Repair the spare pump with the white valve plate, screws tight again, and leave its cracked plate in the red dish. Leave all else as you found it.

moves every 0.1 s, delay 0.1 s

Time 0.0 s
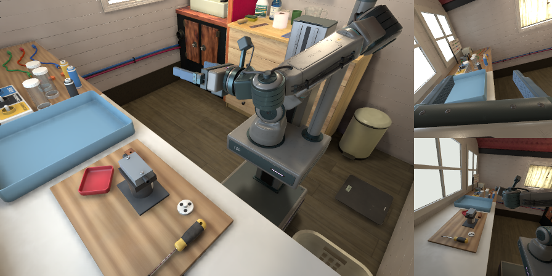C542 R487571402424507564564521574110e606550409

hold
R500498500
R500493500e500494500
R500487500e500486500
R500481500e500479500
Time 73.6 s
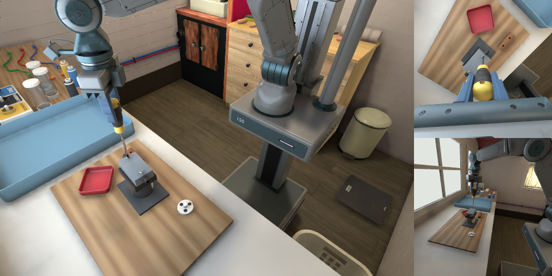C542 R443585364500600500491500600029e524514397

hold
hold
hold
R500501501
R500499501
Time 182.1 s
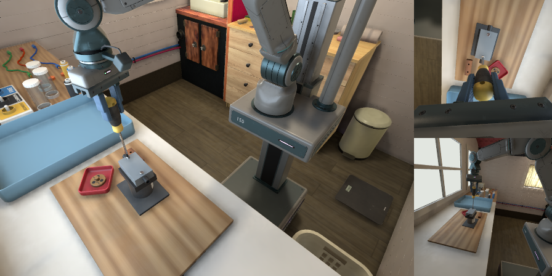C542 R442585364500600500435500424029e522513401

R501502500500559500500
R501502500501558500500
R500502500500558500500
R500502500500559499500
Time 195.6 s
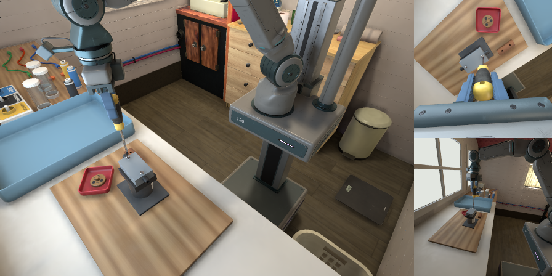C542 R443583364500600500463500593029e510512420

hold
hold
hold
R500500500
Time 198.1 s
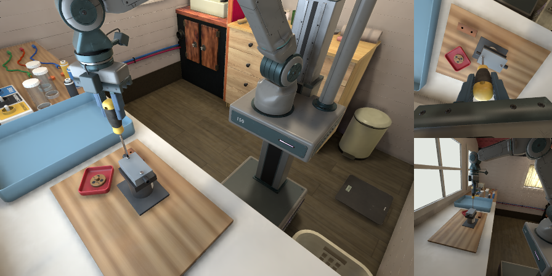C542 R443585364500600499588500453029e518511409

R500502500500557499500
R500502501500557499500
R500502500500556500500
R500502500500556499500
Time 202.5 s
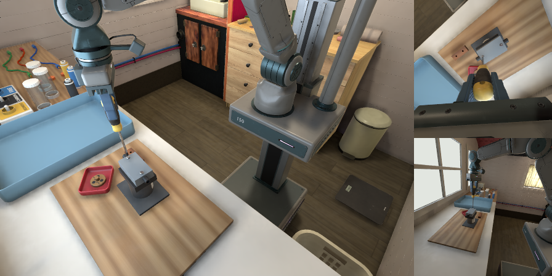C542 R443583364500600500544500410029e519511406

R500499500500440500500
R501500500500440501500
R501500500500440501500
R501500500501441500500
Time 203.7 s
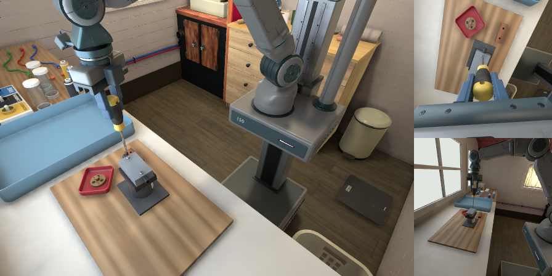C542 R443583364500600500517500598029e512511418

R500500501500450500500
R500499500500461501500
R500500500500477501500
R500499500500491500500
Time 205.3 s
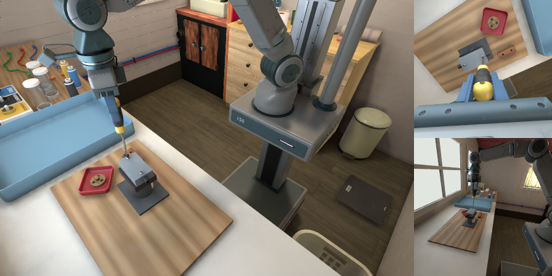C542 R443585364500600500473500596029e511512419

R500502499500555499500
R500502500500556499500
R500502500500557500500
R500502500500557500500
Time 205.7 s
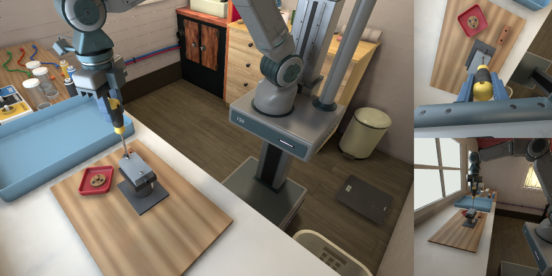C542 R443585364500600499547501588029e514511415

R500502499500557499500
R500502499500557499500
R500502499500557499500
R500502500500556499500
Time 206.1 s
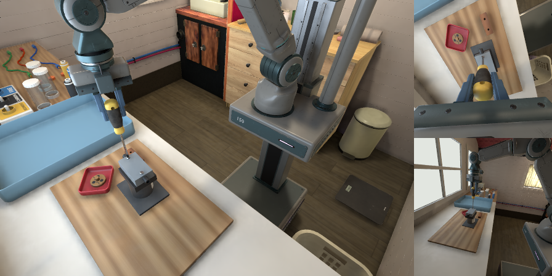C542 R443585364500600500596501528029e516511412

R500502500500556499500
R500502500500557499500
R500502500500557499500
R500502500500557499500
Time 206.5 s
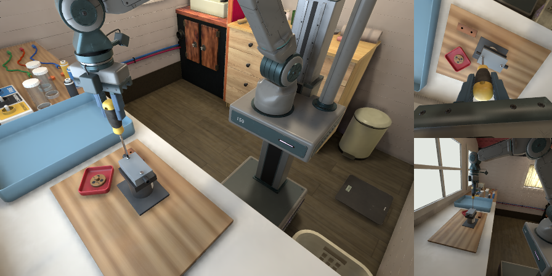C542 R443585364500600500588500452029e518511408

R500502500500556499500e506503487
R501502500500556499500
R501502500500557499500
R501502500500557499500
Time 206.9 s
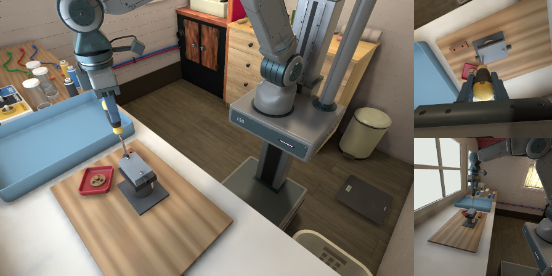C542 R443585364499600500529500404029e520512404

R500502500500557499500
R500502500500556499500
R500502500500557499500
R500502500500557499500
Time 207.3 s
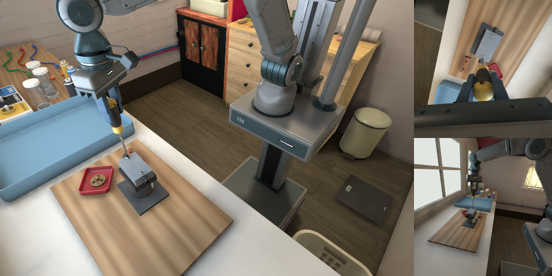C542 R442585364500600500453500412029e522513400

R501502500500557499500
R501502500500556500500
R501502500500556500500
R501502500500557499500
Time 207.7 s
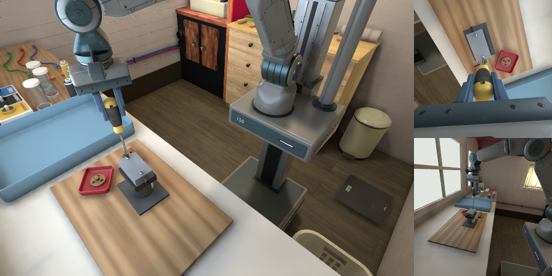C542 R443585364500600500404500471029e524514396

R500502500500557499500
R501502500500557500500
R501502500500557500500
R501502500500555500500
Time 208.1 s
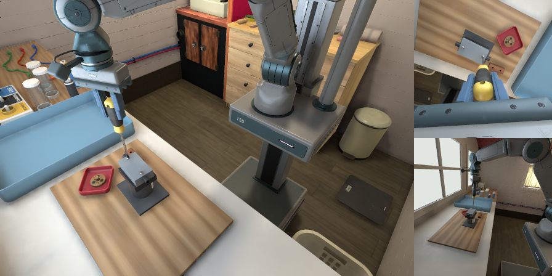C542 R443585364500600500412500548029e526516392

R500502500500548499500e504509485
R500502499501538499500
R500502499501522500500
hold
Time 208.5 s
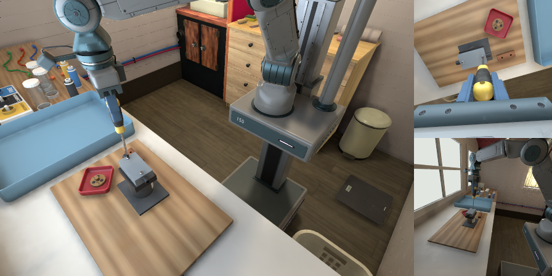C542 R443585364500600500456500590029e528519387

hold
hold
R500500500
R500498500
R500495501
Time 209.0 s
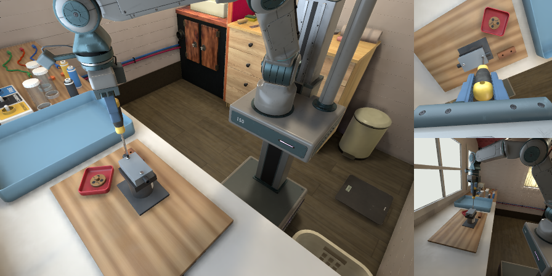C542 R443585364500600500458500591029e528518387

R500492501500498500500
R500494500500487500500
R500498500500474500500
R500499500500460500500
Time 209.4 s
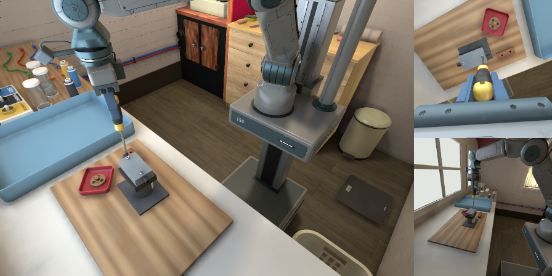C542 R443583364500600500448500585029e528517389

R500499500500450500500
R499499500500445500500
R499500500500444500500
R500500500500444500500
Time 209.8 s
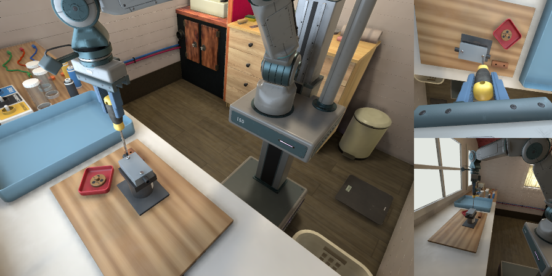C542 R443583364500600500405500532029e525515394

R500500500500444500500
R500499500500445500500
R499499500500445500500
R500500500500444500500
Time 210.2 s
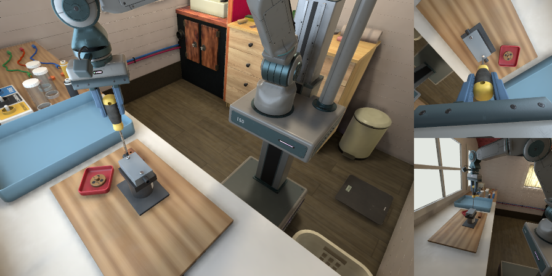C542 R443583364500600500410500456029e523514398

R500500500500444500500
R500500500500444500500
R500500500500444501500
R500500499500444501500
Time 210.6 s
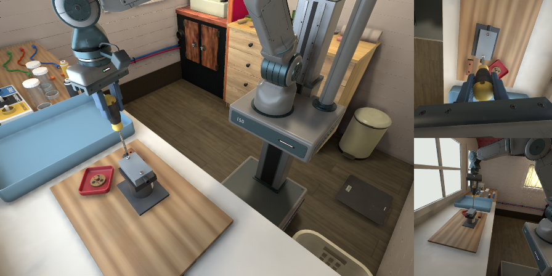C542 R442583364500600500467500405029e521512402

R501499499500446500500
R500499500500453500500
R500500500500463500500
R501500500500478500500
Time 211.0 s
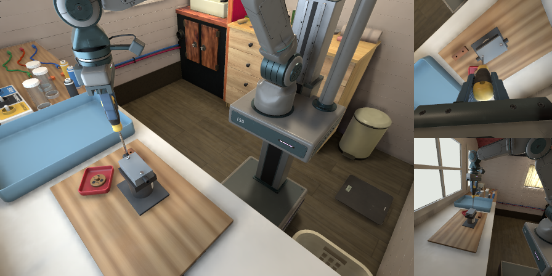C542 R443583364500600500537500407029e520512406

hold
hold
hold
R499501500
R499502500
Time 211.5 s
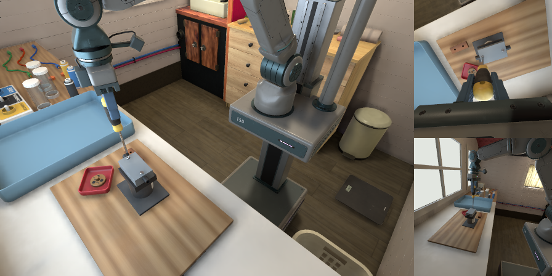C542 R443583364500600500548500412029e519512406

R500504500
R500504500
R500505500
R500504500500502500500
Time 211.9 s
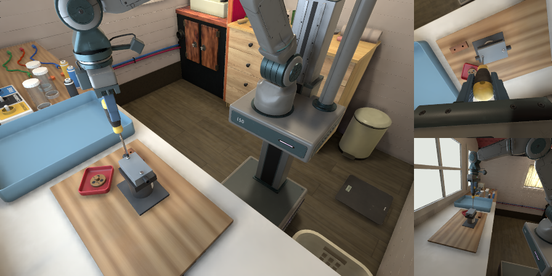C542 R443585364500600500548500412029e519512406

R500503500500512500500
R500502500500526500500
R500502500500540499500
R500502500500549499500
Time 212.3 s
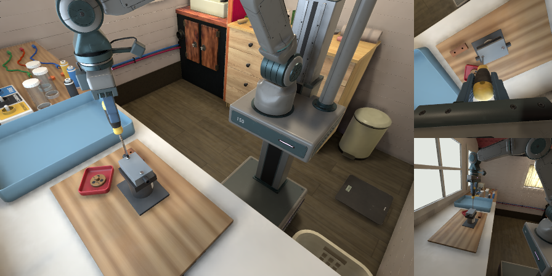C542 R442585364500600500526500404029e520512404

R500502500500554499500
R500502500500554500500
R500502500500547500500
R500502500500537500500
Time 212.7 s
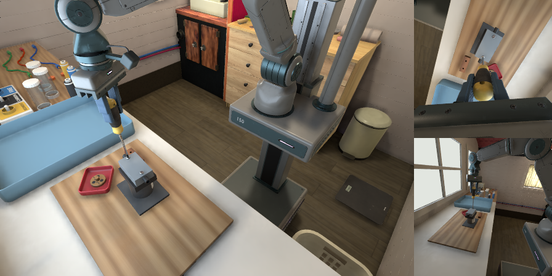C542 R442585364500600500457500410029e522513401

R500502500500523500500
hold
hold
hold
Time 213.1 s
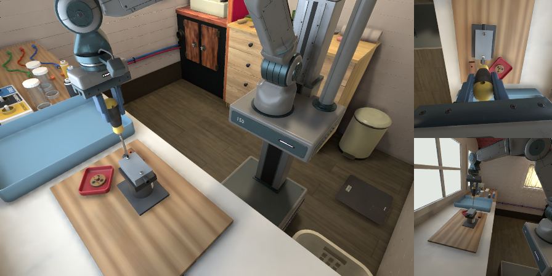C542 R443585364499600501436500423029e522513400

R499502501500497499500
R499501501500493500500
R500499501500494500500
R500497500
